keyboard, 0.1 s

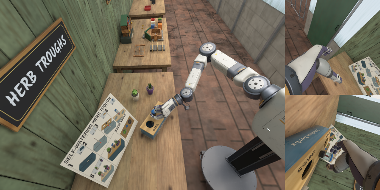R 15 726 475, -85 43 30, -34 0 -94, 45, tips 15 17 124, 24 77 125, 7 77 125, -10 41 63, -22 40 57. L 221 545 -92, -78 39 50, 50 -11 86, 96, tips 15 12 123, 21 -106 124, 4 -106 125, -13 -107 122, -28 -104 102. Camera 859, -6 76 65, 100 8 0

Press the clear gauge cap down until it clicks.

R> r2 k2 e2 l3
